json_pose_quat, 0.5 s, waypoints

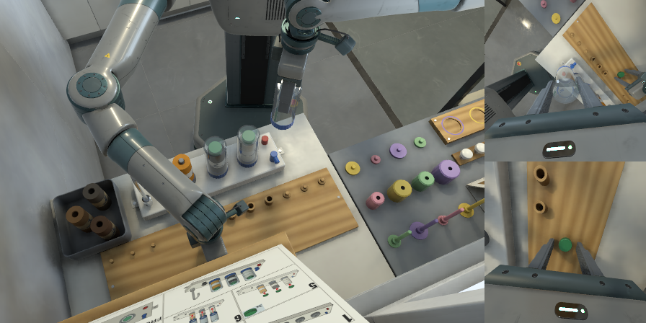R 729 -123 18, 0 0 -100, 93 38 0, 57. L 444 50 285, 1 0 -100, 97 -24 0, 58. Base. Camera 933 -56 964, -43 1 -90, -1 100 1
{"right": {"position": [0.729, -0.123, 0.018], "rotation": [0.000, -0.558, -0.830, 0.000], "gripper": 0.057}, "left": {"position": [0.444, 0.050, 0.285], "rotation": [0.001, 0.787, 0.617, 0.002], "gripper": 0.058}, "base": [0.000, 0.000, 0.000]}

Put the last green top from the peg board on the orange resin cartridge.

{"right": {"position": [0.729, -0.123, 0.015], "rotation": [0.000, -0.556, -0.831, -0.001], "gripper": 0.025}, "left": {"position": [0.444, 0.049, 0.286], "rotation": [0.001, 0.786, 0.618, 0.002], "gripper": 0.045}}
